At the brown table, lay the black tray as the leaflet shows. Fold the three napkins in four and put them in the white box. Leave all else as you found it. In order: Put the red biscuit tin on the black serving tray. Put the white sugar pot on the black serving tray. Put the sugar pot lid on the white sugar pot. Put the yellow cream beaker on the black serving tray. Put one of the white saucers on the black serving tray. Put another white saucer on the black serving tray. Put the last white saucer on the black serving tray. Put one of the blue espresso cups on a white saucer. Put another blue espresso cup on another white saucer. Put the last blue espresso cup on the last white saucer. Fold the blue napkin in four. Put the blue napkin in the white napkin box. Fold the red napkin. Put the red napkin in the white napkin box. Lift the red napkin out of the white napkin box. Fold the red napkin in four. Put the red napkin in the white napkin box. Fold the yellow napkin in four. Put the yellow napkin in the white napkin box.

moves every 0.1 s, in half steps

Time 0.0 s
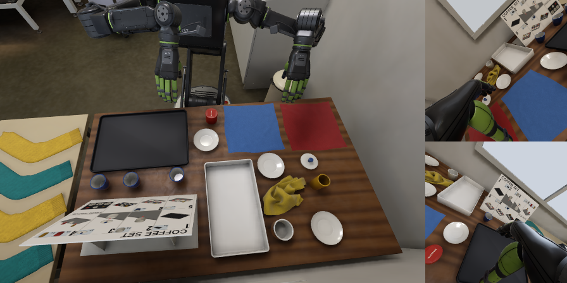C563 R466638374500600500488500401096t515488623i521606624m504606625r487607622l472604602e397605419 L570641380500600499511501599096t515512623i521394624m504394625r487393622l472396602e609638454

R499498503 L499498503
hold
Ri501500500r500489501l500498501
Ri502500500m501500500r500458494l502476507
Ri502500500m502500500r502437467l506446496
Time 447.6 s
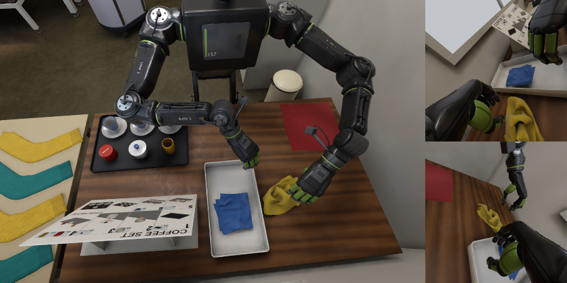C563 R530666318500600499579499439034t515524624i521571625m504573626r487572622l472574609e436629344 L572664288489599488567516573029t514475624i521431625m504431625r487431622l472429609e623622379

R545502564501474502500i500500501m500498499 L506502510506524493500
R549506560500474500500m500499500 L504502511504522494500t501501500i500499500m500499500r500499500l500499500
R552510557502474499500m500499500 L502504510504522494500
R555514552502474499500i500500499e545504495 L499506509504522494500
R557516551499474498500 L494508511503522497500
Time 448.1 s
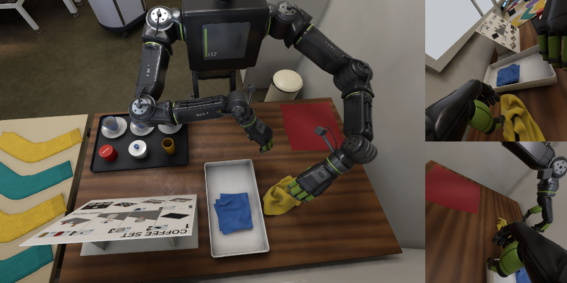C563 R545669336499600500593501463034t515522624i521571626m504572625r487572622l472574609e448630343 L574665291493600495583508555030t515476624i521430625m504430625r487430622l472428609e620622376

R556514549499474498500 L492510512503522497500t500501500
R557516551500474500500 L489512511502522495500
R557516551500476500500 L487510511500520496500i500499500m500499500r500499500l500499500
R551514547500478500500 L489512511501520497500e486498486
R546510540499480498500 L489512511501522497500t500501500
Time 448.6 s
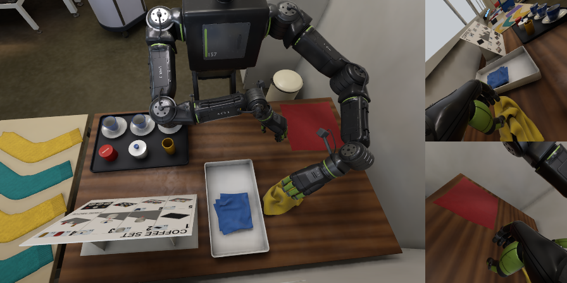C563 R561673349499600500599501486034t515522624i521572625m504571625r487572622l472574609e463633344 L572669294495600498593505537032t515477624i521430625m504429625r487429622l472427609e616623372

R537508535499482498500 L487510511500522496500
R528508528500486500500 L489512511502520495500
R518504519500492500500e522492502 L488512509503520497500
R511500511499496498500e512484497 L490508508501518497500
R504498505499498498500 L490506508499514498500
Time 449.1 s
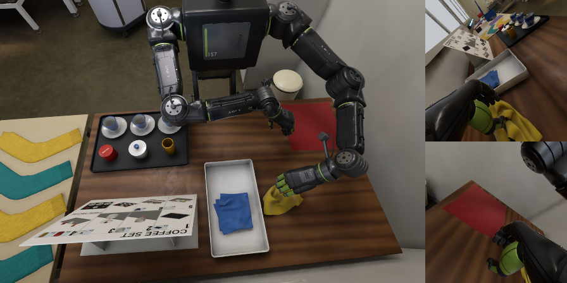C563 R569675355500600500600500497034t515522624i521572625m504571625r487572622l472574609e470632345 L569673296499600500598501518033t515477624i521429625m504429625r487429622l472427609e612624369

L492506507499510498500
L494502507501506497500
L497500503499504498500
R497498503
hold
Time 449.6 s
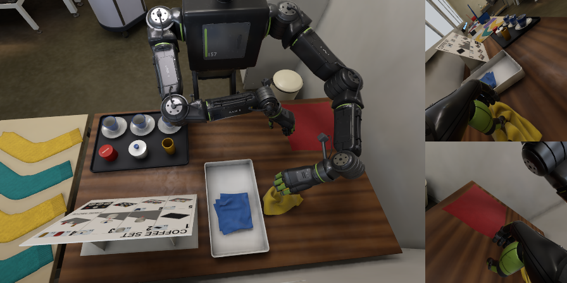C563 R569675356500600500600500498034t515522624i521572625m504571625r487572622l472574609e470632345 L568674297500600500599500512033t515477624i521429625m504429625r487429622l472427609e611624368

L497498503
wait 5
R496498501
hold
hold
hold
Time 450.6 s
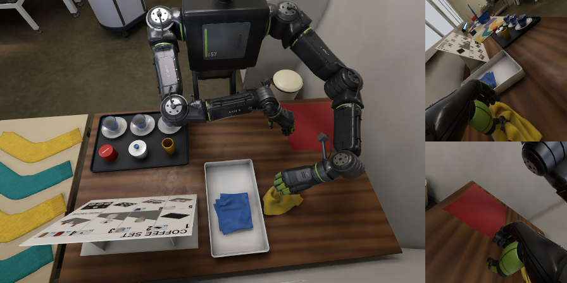C563 R569676356500600500600500498034t515522624i521572625m504571625r487572622l472574609e470632345 L568674297500600500599500512033t515477624i521429625m504429625r487429622l472427609e611624368

B498503501
B493510502
L500496504 B485520505
L503496507 B478530508
B472539510
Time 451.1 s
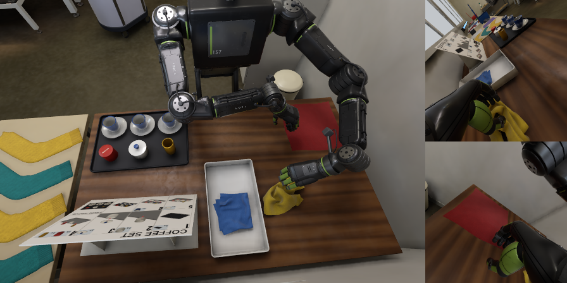C563 R574676361500600500600500499034t515522624i521572625m504571625r487572622l472574609e479632351 L574675302500600500599500513033t515477624i521429625m504429625r487429622l472427609e620624377

B467545511
B464548512
B464549513
B465548513
B468544511
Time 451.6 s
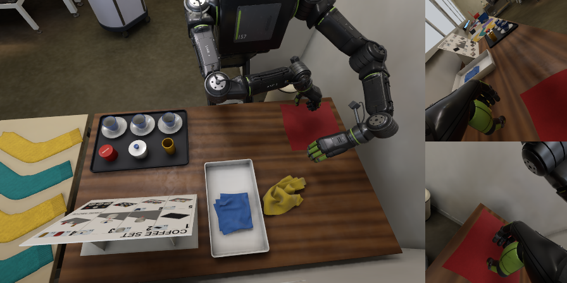C563 R605676389500600500600500504034t515522624i521572625m504571625r487572622l472574609e507632372 L608674330500600500598500518033t515477624i521429625m504429625r487429622l472427609e646624404

B472538509
B477531508
B485521506
B492511503
hold
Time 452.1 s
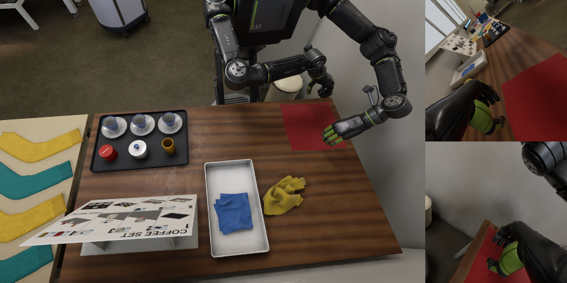C563 R620675404500600500600500506034t515522624i521572625m504571625r487572622l472574609e521632384 L624674345500600499598501521033t515477624i521429625m504429625r487429622l472427609e660624419

hold
hold
L502496506
L503496507500500500500
hold
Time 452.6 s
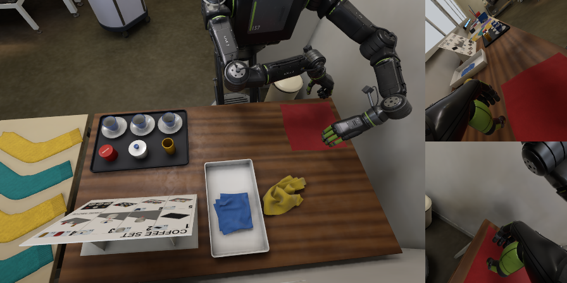C563 R619676403500600500600500506034t515522624i521572625m504571625r487572622l472574609e522632384 L623674344500600500598500521033t515477624i521429625m504429625r487429622l472427609e660624420

hold
hold
hold
hold
R499502503 L499502503
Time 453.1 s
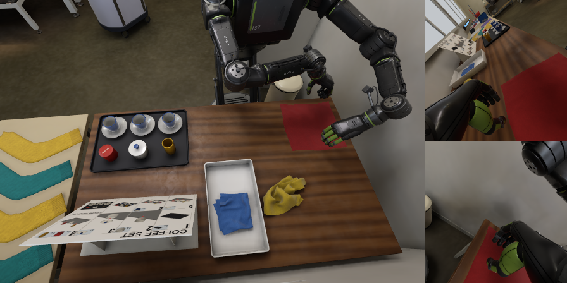C563 R619676403500600500600500506034t515522624i521572625m504571625r487572622l472574609e522632384 L623674345500600500598500521033t515477624i521429625m504429625r487429622l472427609e660624420

R498508501 L498506501
R498516501 L497516499500502500500
R497524499 L497524499500504500500
R497530499 L497530499500504500500
R497534499 L499532498500504500500
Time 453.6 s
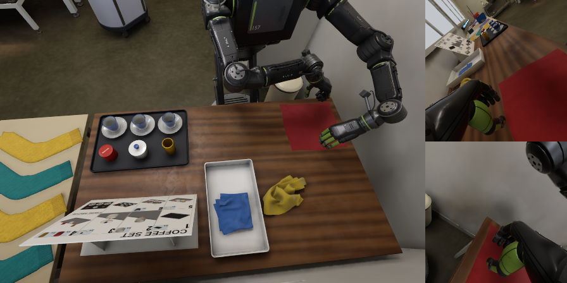C563 R619681403500600500600500506034t515522624i521572625m504571625r487572622l472574609e521635385 L623680344500600500598500519033t515477624i521429625m504429625r487429622l472427609e658627418

R499534498 L499534496500506500500
R499534496 L499534496
R497534499 L497532499499504498500
R497530499 L497528499499504498500
R498524501 L497524499
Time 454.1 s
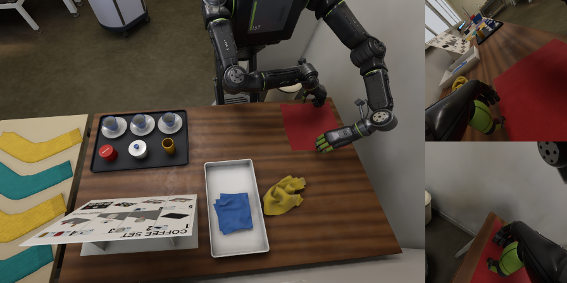C563 R619690402500600500600500506034t515522624i521572625m504571625r487572622l472574609e521640387 L624689343500600500599500515033t515477624i521429625m504429625r487429622l472427609e653631416

R498520501 L498520501500502500500
R498516501 L498516501
R499514503 L499514503
R499512503 L499512503
R498510501 L497508503
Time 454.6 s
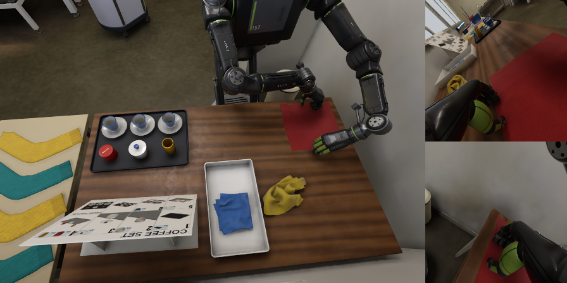C563 R619696402500600500600500506034t515522624i521572625m504571625r487572622l472574609e521643388 L624695342500600500599500513033t515477624i521429625m504429625r487429622l472427609e650633415

R498506501 L496504501
R498502501 L499504503
Rt500504500i500499500m500499500r500495500l500495500
Rt501510499i500496500m500498500 Li500499500
Rt501516497i499493499m500496499 Lm500499500
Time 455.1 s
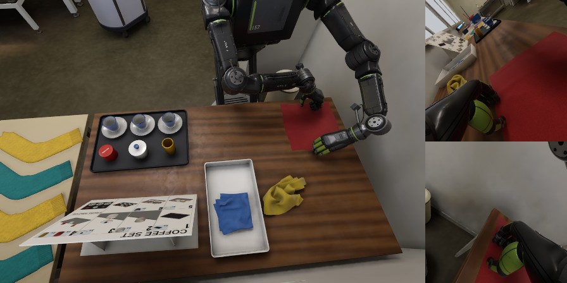C563 R619697402500600500600500506030t515525624i521570625m504570625r487568622l472570609e521643388 L624696342500600500599500514033t515477624i521429625m504429625r487429622l472427609e650634415

Rt501512497m500496499r500498500l500497500
R496502501t500504499r500497500l500497500 Li499499500
Rt499487503i501506501m500504501r500502500l500503500 Lm500499501
Ri501507502m500505502r500506500l501506500
Rt499489502i501508502m500506502 Li500499501
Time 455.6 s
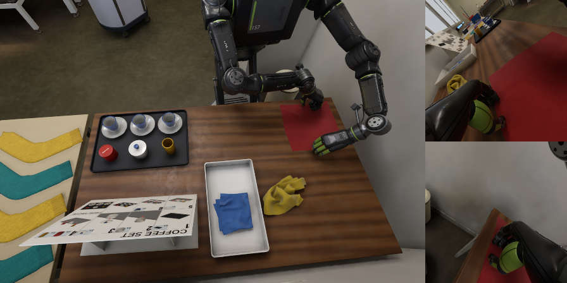C563 R619697402500600500600500506024t515530623i521569625m504569625r487568622l472571609e521643388 L624696342500600500599500513033t515477624i520429625m504429625r487429622l472427609e650634415

Rt500490501i500506501
Rt500491501i500506501m500504501l500501500
hold
R498504501499500498500t500494501i500506501
R498504501501500497500t500495501i500505501r500499500l500499500 Li501500500
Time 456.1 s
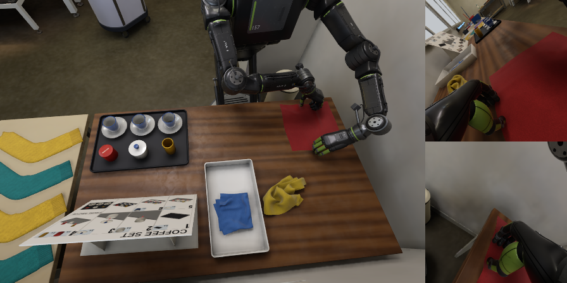C563 R619697402501600500600499507034t515523624i521571625m504572626r487572622l473574609e521643388 L624696342500600500599500513033t515477624i521429626m504429625r487429622l472427609e650634415

R496506501501500497500t500496501m499501501
R496506500501500497500i500501500m499501500r500498500l500498500 Lm500500501
Rt500507499i500493499m500497499r500495500l500495500 L497504503t500497500i500502500m500501500r500507500l500506500
Rt501518496i500487497m501494498r500495500 Lt501486497i499508498m500504499
Rt502528491i500483495m501491497 L499504503t502476493i499513497m500506498l500505500
